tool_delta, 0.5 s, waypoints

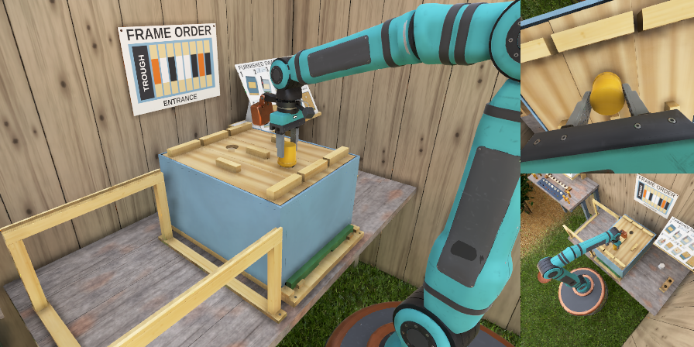R 77 372 922, 0 100 0, -66 0 -75, 54. Base. Camera 716, -1 44 90, 100 1 0

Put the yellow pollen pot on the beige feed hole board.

R500500511500499500514 B500500500
